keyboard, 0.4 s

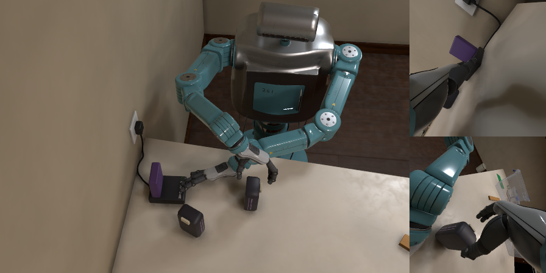R 116 1221 744, -5 95 -29, 100 2 -9, 81, tips 15 -1 124, 21 95 126, 4 95 125. L -40 1391 792, -31 90 -32, 89 39 23, 31, tips 56 -104 75, 27 -145 94, 4 -154 102. Camera 2321, -3 80 60, 100 3 0

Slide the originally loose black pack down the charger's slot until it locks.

R> a3 f16 s5 e1 l1 x10 thumb 0 6 0 index 0 -4 0 middle 0 -5 0 L> x15 index -1 0 0 middle 1 0 0
